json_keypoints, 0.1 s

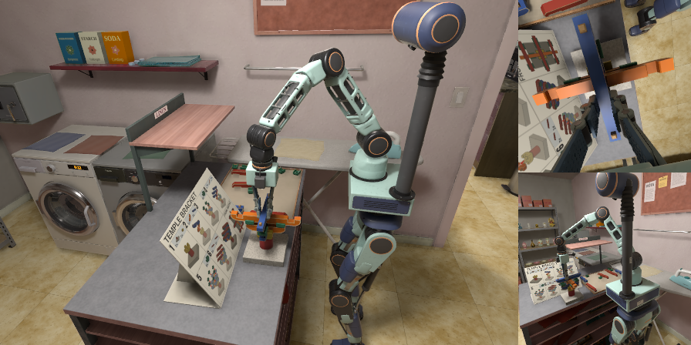R 389 346 202, 0 0 -100, -100 -5 0, 19. Base. Camera 182 1160 844, 22 -84 -50, -97 -24 -3
{"arm": {"points": [389.4, 346.0, 322.1, 408.8, 346.8, 202.1, 369.6, 344.9, 202.2]}, "base": [0.0, 0.0, 0.000]}

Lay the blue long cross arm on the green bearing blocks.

{"arm": {"points": [389.3, 346.0, 312.1, 404.3, 346.6, 192.1, 374.1, 345.1, 192.1]}}
